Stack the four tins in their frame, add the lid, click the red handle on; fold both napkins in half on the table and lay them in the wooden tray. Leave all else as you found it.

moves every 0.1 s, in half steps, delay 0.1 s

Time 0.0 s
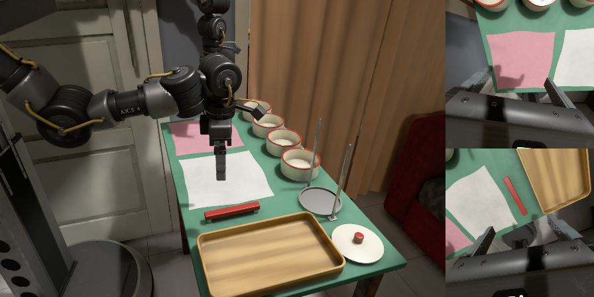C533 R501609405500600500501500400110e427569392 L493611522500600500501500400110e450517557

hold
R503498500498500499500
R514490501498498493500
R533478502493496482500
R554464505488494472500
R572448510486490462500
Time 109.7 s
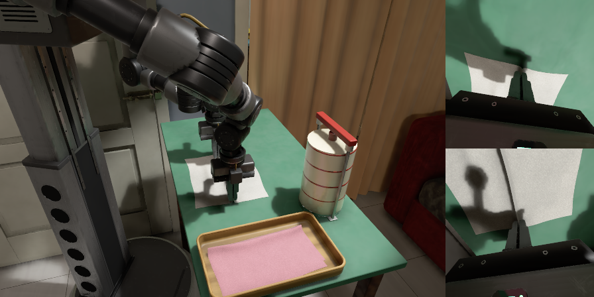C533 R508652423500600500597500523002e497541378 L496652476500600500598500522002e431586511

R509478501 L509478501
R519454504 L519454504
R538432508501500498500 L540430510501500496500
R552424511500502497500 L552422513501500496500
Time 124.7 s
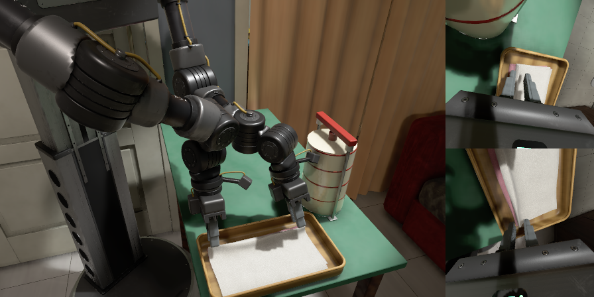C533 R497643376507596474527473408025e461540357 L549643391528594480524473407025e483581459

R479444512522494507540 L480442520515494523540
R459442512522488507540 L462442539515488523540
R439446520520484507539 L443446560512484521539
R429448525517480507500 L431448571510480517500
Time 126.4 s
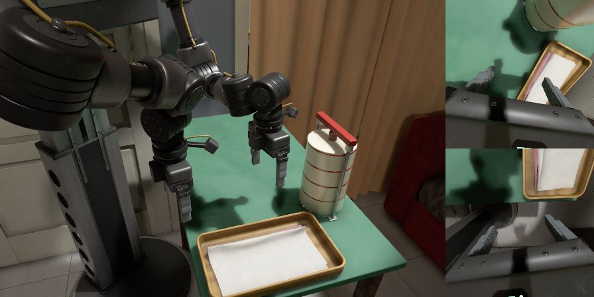C533 R477621384500600500546500411100e456526333 L530621412504600497545496411100e487583475

done
